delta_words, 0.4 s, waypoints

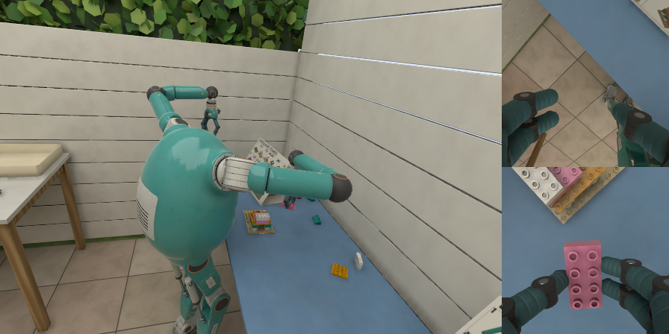R 242 658 1035, 1 100 1, 47 -1 88, 26, tips 0 -23 145, 12 20 146, -12 20 146. L -199 496 1504, 0 100 -1, 83 0 -55, 50, tips 0 34 145, 12 -33 146, -12 -33 146. Base. Camera 827, 4 42 90, 100 -9 0

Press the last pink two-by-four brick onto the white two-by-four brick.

R left 100 down 4 away 1 ccw 30 tipleft 1 close 14t500518494i500486495m500486495 L right 0 open 1t500500500i500500500m500500500
